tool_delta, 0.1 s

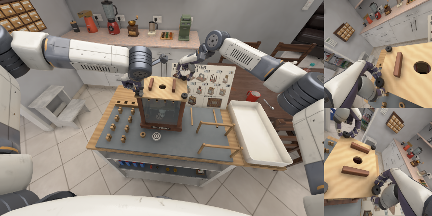R 118 382 539, 0 100 0, -83 0 55, 34, tips 15 22 125, 24 71 125, 6 71 125, -10 40 66, -21 39 59. L -112 382 427, 1 100 0, 59 0 -81, 34, tips 15 -23 124, 24 -71 125, 6 -71 126, -10 -41 66, -22 -39 59. Base. Head 6 50. Camera 693, 0 76 65, 100 0 0

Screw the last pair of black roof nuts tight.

R501501501500500455501t500500500i500500500m500500500r500500500l500500500 L500500501500499455500t500500500i500500500m500500500r500500500l500500499 B500500500
